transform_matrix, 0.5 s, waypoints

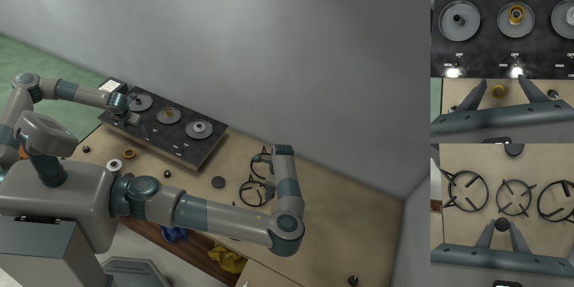R 316 -689 970, 0 0 -100, 91 -41 0, 40. L 583 -58 991, 30 -9 -95, -29 -96 0, 91. Base. Camera -449 -463 2116, 66 2 -75, 7 -100 4
right matrix: 0.414 0.910 0.003 0.316 0.910 -0.414 -0.003 -0.689 -0.002 0.004 -1.000 0.970; gripper: 0.040
left matrix: 0.911 -0.286 0.298 0.583 -0.270 -0.958 -0.092 -0.058 0.311 0.003 -0.950 0.991; gripper: 0.091
base: 0.000 0.000 0.000

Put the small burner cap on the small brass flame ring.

right matrix: 0.354 0.935 0.001 0.431 0.935 -0.354 -0.003 -0.557 -0.003 0.002 -1.000 1.026; gripper: 0.001
left matrix: 0.935 -0.181 0.305 0.466 -0.172 -0.984 -0.056 0.028 0.310 0.000 -0.951 0.923; gripper: 0.096
